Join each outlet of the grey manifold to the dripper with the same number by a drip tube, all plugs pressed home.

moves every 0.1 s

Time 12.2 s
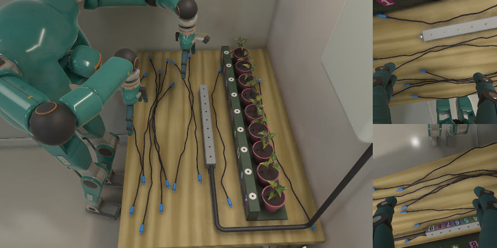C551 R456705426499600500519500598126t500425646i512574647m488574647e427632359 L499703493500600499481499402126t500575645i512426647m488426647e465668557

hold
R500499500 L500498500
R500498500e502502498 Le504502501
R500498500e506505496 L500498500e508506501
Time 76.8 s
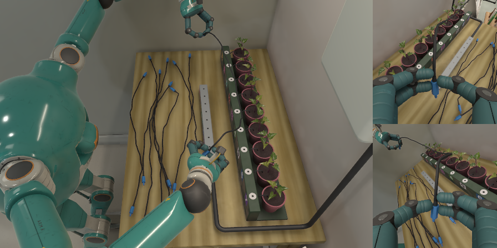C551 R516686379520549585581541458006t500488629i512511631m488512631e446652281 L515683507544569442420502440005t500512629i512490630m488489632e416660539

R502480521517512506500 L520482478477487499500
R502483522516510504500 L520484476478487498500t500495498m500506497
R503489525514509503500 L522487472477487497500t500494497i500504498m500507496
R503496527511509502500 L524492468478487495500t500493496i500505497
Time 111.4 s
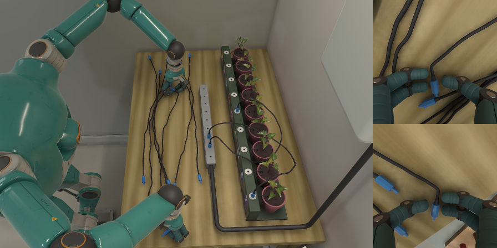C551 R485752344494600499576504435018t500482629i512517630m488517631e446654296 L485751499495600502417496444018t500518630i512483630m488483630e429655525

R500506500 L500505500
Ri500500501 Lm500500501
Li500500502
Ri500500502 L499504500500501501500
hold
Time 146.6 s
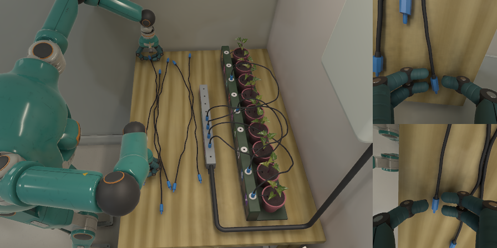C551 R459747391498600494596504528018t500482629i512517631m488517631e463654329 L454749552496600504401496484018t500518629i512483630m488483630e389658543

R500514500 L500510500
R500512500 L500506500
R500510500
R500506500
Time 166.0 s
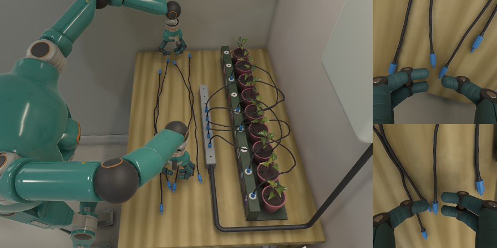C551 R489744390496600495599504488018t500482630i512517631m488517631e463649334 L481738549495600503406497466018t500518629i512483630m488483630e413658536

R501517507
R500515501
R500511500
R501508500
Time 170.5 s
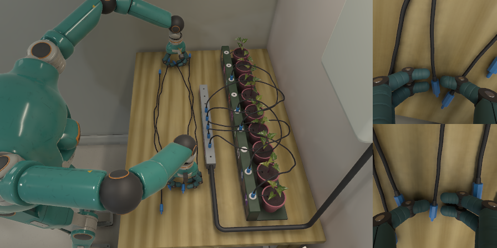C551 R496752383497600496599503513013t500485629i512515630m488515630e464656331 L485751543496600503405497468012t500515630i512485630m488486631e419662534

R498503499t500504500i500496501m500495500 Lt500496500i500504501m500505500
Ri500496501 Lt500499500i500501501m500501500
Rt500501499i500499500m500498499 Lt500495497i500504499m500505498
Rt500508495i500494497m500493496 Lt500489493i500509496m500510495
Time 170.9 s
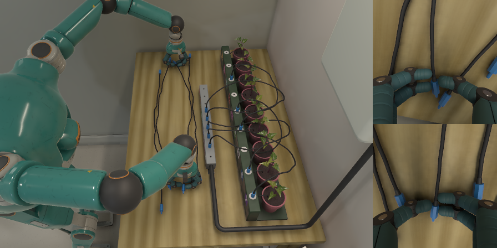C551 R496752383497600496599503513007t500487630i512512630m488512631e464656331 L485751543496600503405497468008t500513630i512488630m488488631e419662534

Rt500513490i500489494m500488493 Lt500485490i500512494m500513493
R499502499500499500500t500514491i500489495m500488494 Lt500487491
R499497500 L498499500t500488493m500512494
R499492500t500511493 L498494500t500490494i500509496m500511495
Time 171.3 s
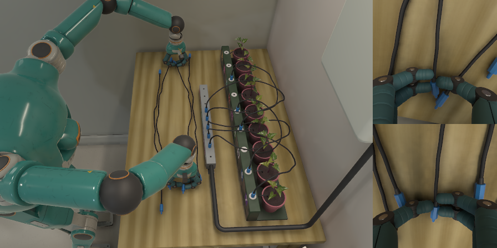C551 R495752383497600496599503514004t500490628i512510629m488511630e464656331 L485751543495600503405497469003t500510628i512490629m488489630e419662534

R500487500t500511494i500492496m500489495 L499487501i500508496
R500483499t500510494m500490495 L500483500t500491495i500508497m500510495
R500478500t500509495i500493497m500490496 L500478500t500492496i500507497
R500475500m500491496e495485499 L500475500m500509496
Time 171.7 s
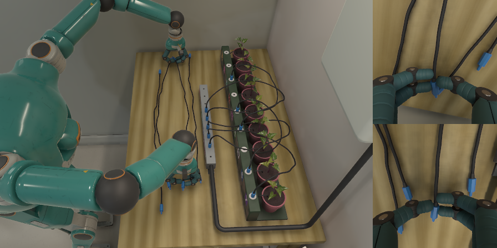C551 R496745383497600496599503514004t500489628i512510629m488511630e463652329 L484744543495600503405497469004t500511628i512490630m488489630e417660534

R500483500t500508495i500494497 L500483500t500493496i500506497
Rt500507496i500494497m500492496 Lm500508496
Ri500495498 Lt500494497i500505498m500508497
Rt500506497m500493497 Lm500507497
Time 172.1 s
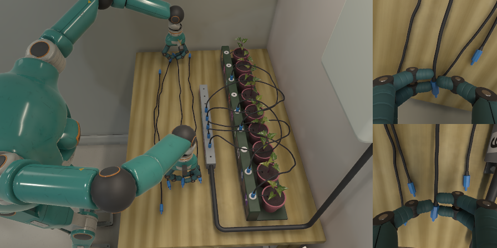C551 R496740383497600496599503513004t500489629i512510630m488511630e462649329 L484740543495600503405496469004t500511628i512490630m488489631e416658534

Lt500495498
Ri500495498 Li500505498
Li500504498
Rt500506497i500496498 Lt500495498m500506497
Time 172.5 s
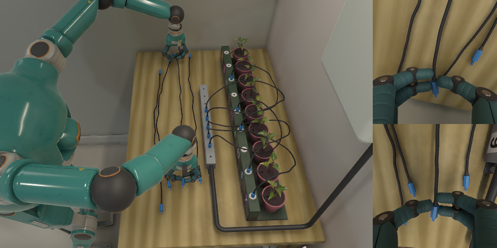C551 R496740383497600496599503513005t500489629i512510630m488511631e462649329 L484740543495600503405496469005t500511629i512490631m488489631e416658534

Rm500494497
Rt500505497 Lt500496498
Li500503498
Lm500505497
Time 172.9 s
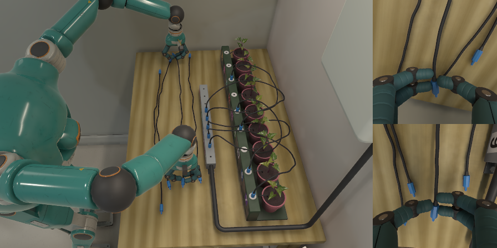C551 R496740383497600496599503513005t500488629i512510630m488511631e462649329 L484740543495600503405496469005t500512629i512490631m488489631e416658534

hold
hold
R500499500500501500500 L500499500
R502495500503504501500 L502495500500498499500
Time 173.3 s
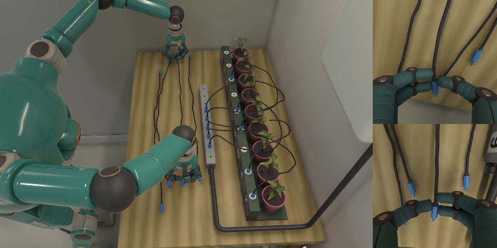C551 R496740383497600496599503513005t500488629i512510630m488511631e462649329 L484740543495600503405496469005t500512629i512490631m488489631e416658534

R505489499507507501500 L505490500501496499500
R507483499512511502500 L507485500501494498500
R509479499516514503500 L510481499501492498500
R511475499518516503500 L511477499501491498500
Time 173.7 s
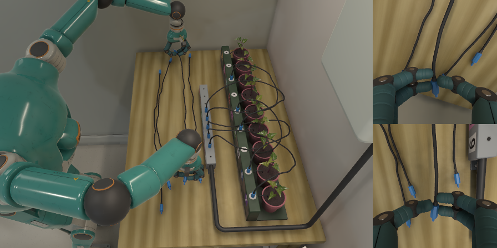C551 R498733383495599513600505498005t500488629i512510630m488511631e459649320 L487733543497600504408499460005t500512629i512490631m488489631e417656534

R511472499519517503500 L513475497501490497500
R511471500520517504500 L513473496501489496500
R511471501521516504500 L513473495500489496500
R511470502521516503500e486502476 L514472493500490496500e504488493
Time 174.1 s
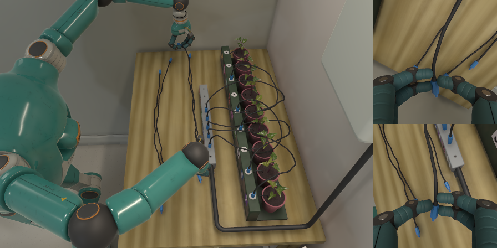C551 R503721384497590543596515475005t500488629i512510630m488511631e453651308 L493722541502600505416504446005t500512629i512490631m488489631e418653532

R510470502521516503500 L514472491500490496500
R509469503521515504500 L515470489499489495500
R510469504521515504500 L516469488498489494500
R510468506522515503500 L517468483496490494500
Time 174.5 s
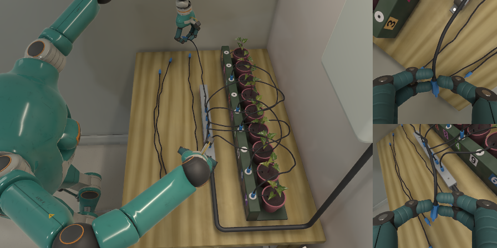C551 R508706386507573568587530460005t500488629i512510630m488511631e448653299 L500708536509600504426510433005t500512629i512490631m488489631e420648529

R509468507522514504500 L518468479495490493500
R509467509523513504500 L520465473493490492500
R510466510523513503500e493507490 L521465468491490491500
R509469510521512503500 L523467462489491489500
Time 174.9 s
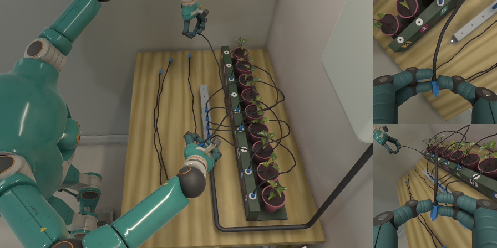C551 R513691390520547586576549456005t500488629i512510630m488511631e444656293 L509693525520598496439510422005t500512629i512490631m488489631e422645526

R508472512518510503500 L523469457487493488500e502490494
R507478512516509502500 L523474453485495488500e502493495
R506482512513508500500 L523477450483497488500e502498497
R505487511509507499500 L522482448482498488500e503502499
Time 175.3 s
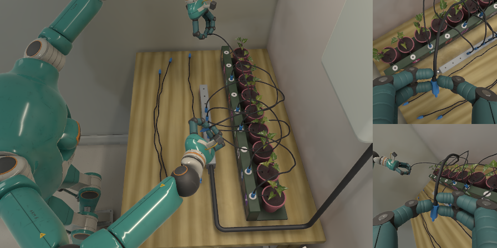C551 R517681395532526591568561459005t500488629i512510630m488511631e443660292 L519681503538590478447502415005t500512629i512490631m488489631e423642524

R504492511506507499500 L522487447481499488500e503505500
R504498510503507498500 L521493446481499488500e504506500
R504502510501507496500 L521497445481500488500
R503506509499508495500 L521501445481500487500
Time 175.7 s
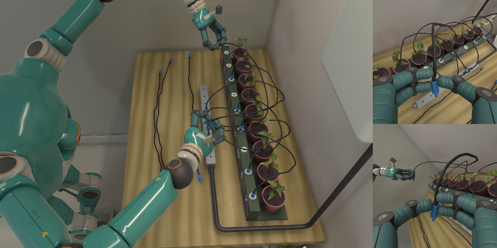C551 R519679399541520589566561456005t500488629i512510630m488511631e444660293 L528677482551575458447489416005t500512629i512490631m488489631e426644523

R503510508497509495500 L521505445482500487500
R503514508494510493500 L520510445483501488500e515516494
R503518508492510492500 L519514445484501488500
R502523507491511491500 L519518446486500487500
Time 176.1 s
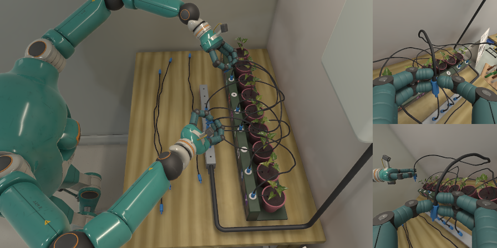C551 R521684403556521580564550441005t500488629i512510630m488511631e446653297 L538680454563548439443475422005t500512629i512490631m488489631e433652520

R502529506490513490500 L518523446488500487500
R503532505488514488500 L517526448491500486500
R503536505487514487500 L516531450494499486500
R502540505486515487500 L514535453498498485500
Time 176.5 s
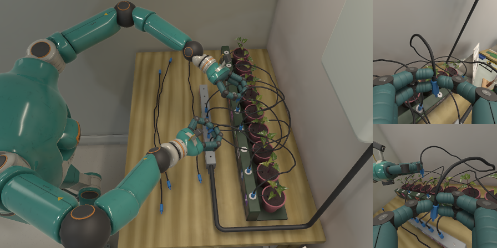C551 R522699405574522563557527423005t500488629i512510630m488511631e453648309 L546691430570525434438476425005t500512629i512490631m488489631e444665512

R502543505486516486500 L512537456501497484500
R501543505486516485500 L509538461505496484500e521517464
R501542504486515486500 L506538467507496485500e518516464
R500536504488512488500 L504534475508496486500
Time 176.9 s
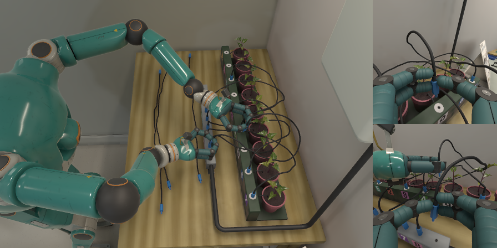C551 R523717407590516540541497409005t500488629i512510630m488511631e464658329 L550708413578512438438495422005t500512629i512489631m488489631e453673496

R499530503491510489500 L503527481509497488500
R500523502493508492500 L502521487508497491500
R500516502495505495500 L500515491506498494500
R500508501 L500508495503499497500
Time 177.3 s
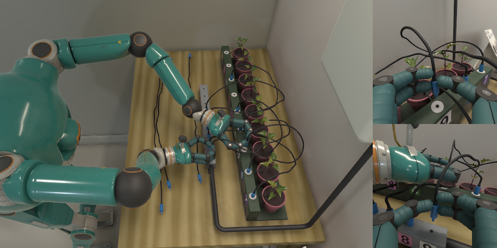C551 R523728408596508528529482406005t500488629i512510630m488511631e468668340 L551717406581507442442513420005t500512629i512489631m488489631e456678487

R500503500500501499500 L500504499
hold
R500500501500500500500
hold
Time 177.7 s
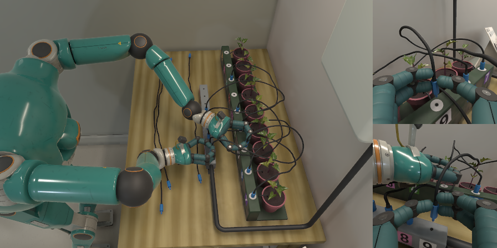C551 R523729408596508527528481406005t500488629i512510630m488511631e468669341 L551718406582507443442514420005t500512629i512489631m488489631e456679486

hold
R498504499502500500500 L497503502499500498500
R497509499503500500500 L496506504497500496500
R498510499 L497508503
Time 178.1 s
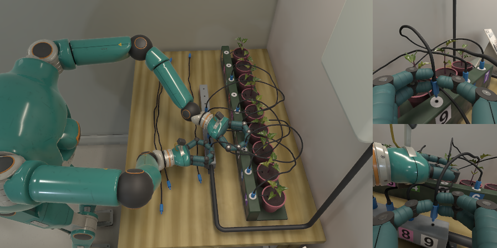C551 R522731408596507527528484405005t500488629i512510630m488511631e468671341 L550720407582503443443514419005t500512629i512489631m488489631e456681487

R500508500 L499508501
R501506500 L500506499500500499500
R502505500t500507496i500495497m500493496 L500506499t500494496i500505497m500507496
R503504501t500512493i500491495m500489494 L501506499t500489493i500509495m500511494
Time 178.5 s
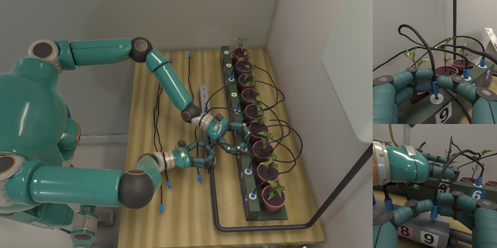C551 R522733408596507527528484405005t500489629i512510630m488511631e468674341 L550721407582503443443514419005t500511629i512490631m488489631e456683487

R502504501t500516489i500488492m500485491 L501507499t500484489i500513492m500515491
R500506500 L499509499i500513492
R499509499i500488493 L497512501m500515491
R499509499 L497511501
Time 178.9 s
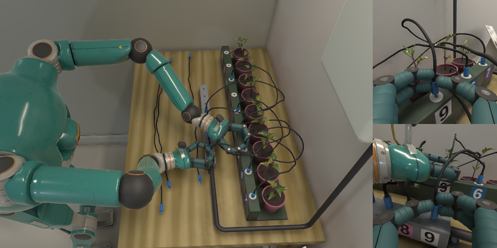C551 R522735408596506527528484405003t500490628i512509630m488511631e468675342 L550723407582505443443514419003t500510628i512491630m488489631e456684486

L498510501
R500506500i500488493
hold
hold
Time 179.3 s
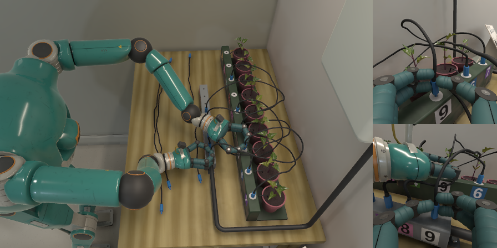C551 R522735408596506527528484405003t500490628i512509629m488511631e468676342 L550723407582506443443514419003t500510628i512491630m488489631e456683486

L499503500
L499498500
L499497500e500502500
hold
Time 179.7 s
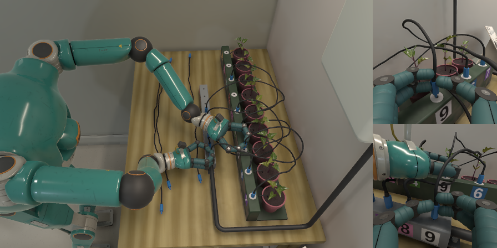C551 R522735408596506527528484405003t500490628i512509629m488511631e468676342 L550722407582504443443514419003t500510628i512491630m488489631e456683487

L500502499
L502504499
L502506498
L501507498
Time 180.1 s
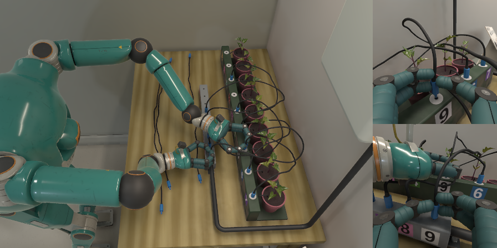C551 R522735408596506527528484405003t500490628i512509629m488511631e468676342 L551722406582504443443514419003t500510628i512491630m488489631e456683486

L500510500
L498512502
L497513502
hold
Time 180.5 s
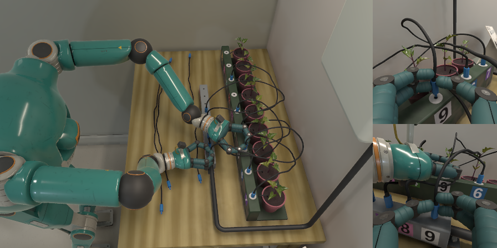C551 R522735408596506527528484405003t500490628i512509629m488511631e468676342 L551722406582504443443514419003t500510628i512491630m488489631e456684485

hold
hold
L499505501
L499499500
L498498501
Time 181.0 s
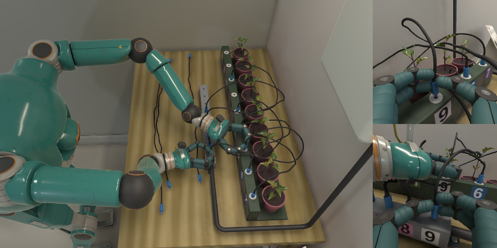C551 R522735408596506527528484405003t500490628i512509630m488511631e468676342 L550722406582505443443514419003t500510628i512491630m488489631e456683486

L497499502
L498502501
L499504500
L500505499
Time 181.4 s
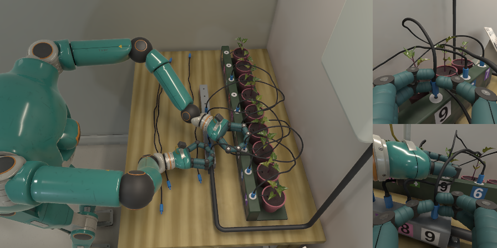C551 R522735408596506527528484405003t500490628i512509630m488511631e468676342 L550721407582503443443514419003t500510628i512491630m488489631e456683487

L501505499
L501505501
L500505503
L498505503
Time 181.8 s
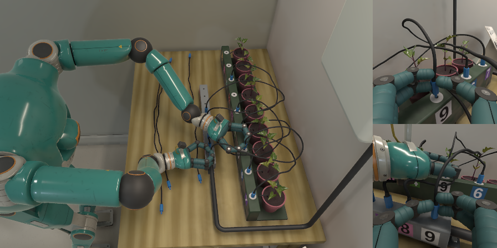C551 R522735408596506527528484405003t500490628i512509630m488511631e468676342 L550722407582504443443514419003t500510628i512491630m488489631e456684487

L496506500
L497506498e500504498
L499506497
L500509498
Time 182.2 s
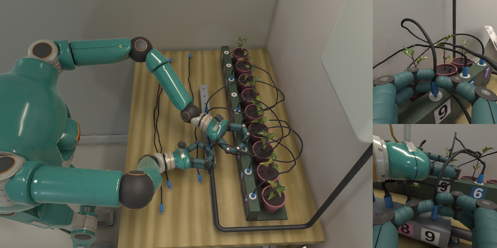C551 R522735408596506527528484405003t500490628i512509630m488511631e468676342 L550722407582505443443514419003t500510628i512491630m488489631e456683486

L500512500
L499512501
L499512501
hold
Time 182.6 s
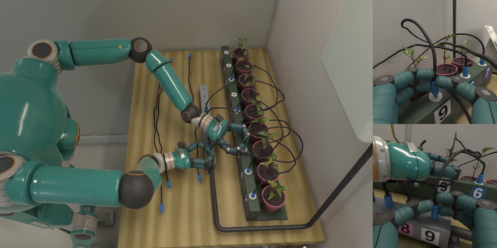C551 R522735408596506527528484405003t500490628i512509629m488511631e468676342 L550722407582505443443514419003t500510628i512491630m488489631e456683486

hold
L499505500
L500499500
L501498500
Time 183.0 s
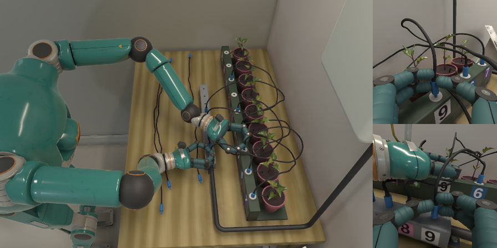C551 R522735408596506527528484405003t500490628i512509630m488511631e468676342 L550722407582505443443514419003t500510628i512491630m488489631e456683487

L501499499
L501502499
L501504500
L501505499
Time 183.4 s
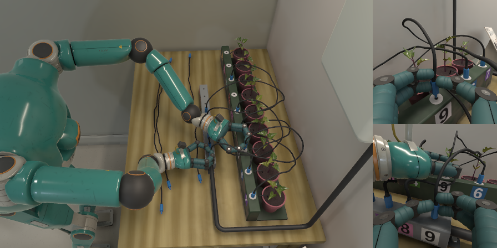C551 R522735408596506527528484405003t500490628i512509630m488511631e468676342 L550722407582503443443514419003t500510628i512491630m488489631e456684486

L502505499
L501505501
L499505503
L497505503
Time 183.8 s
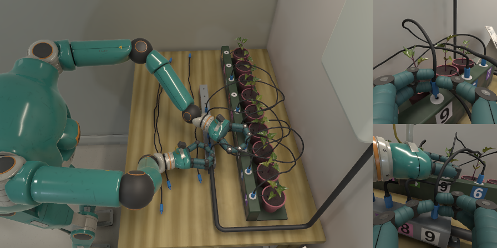C551 R522735408596506527528484405003t500490628i512509630m488511631e468676342 L551722407582504443443514419003t500510628i512491630m488489631e456684486

L496505501
L497506498
L499506496
L500509498
